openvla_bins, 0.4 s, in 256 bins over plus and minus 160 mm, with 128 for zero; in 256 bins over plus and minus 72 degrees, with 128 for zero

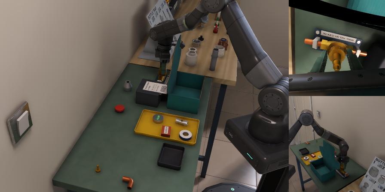R 95 -138 1603, -4 82 58, 6 58 -81, 46. Base. Camera 887, 4 -81 -58

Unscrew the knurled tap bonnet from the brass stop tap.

128 128 128 126 164 153 14 128 128 128
